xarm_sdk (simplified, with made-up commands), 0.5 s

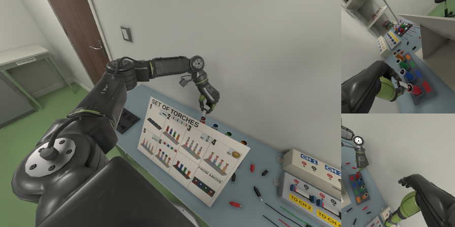R 489 -130 532, -1 -1 -100, 86 50 -1, 96, tips 15 -12 123, 21 106 124, 4 106 125, -13 107 122, -28 104 102. L 534 178 180, 3 -1 -100, 6 100 -1, 4, tips 16 -32 124, 17 -59 126, 7 -45 63, -10 -43 56, -22 -42 51. Base. Head 38 47. Camera 87 50 620, 54 42 -73, 62 -79 0
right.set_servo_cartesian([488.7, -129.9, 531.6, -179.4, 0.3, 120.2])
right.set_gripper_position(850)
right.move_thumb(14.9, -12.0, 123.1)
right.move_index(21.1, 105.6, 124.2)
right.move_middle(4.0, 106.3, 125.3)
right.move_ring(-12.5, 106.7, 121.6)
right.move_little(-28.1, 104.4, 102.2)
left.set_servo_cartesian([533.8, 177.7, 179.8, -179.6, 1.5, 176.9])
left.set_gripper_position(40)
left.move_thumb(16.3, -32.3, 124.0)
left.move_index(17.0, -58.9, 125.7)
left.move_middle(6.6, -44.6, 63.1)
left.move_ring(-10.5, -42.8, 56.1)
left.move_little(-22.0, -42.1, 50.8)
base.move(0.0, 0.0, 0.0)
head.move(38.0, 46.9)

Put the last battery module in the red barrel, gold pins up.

right.set_servo_cartesian([488.9, -129.9, 531.5, -179.4, 0.3, 120.1])
left.set_servo_cartesian([533.5, 176.8, 173.6, -179.6, 1.5, 176.9])
left.set_gripper_position(0)
left.move_thumb(19.3, -46.3, 119.0)
left.move_index(18.3, -44.6, 120.2)
left.move_middle(6.6, -44.7, 63.2)
left.move_ring(-10.7, -43.1, 56.1)
left.move_little(-21.5, -41.6, 51.0)
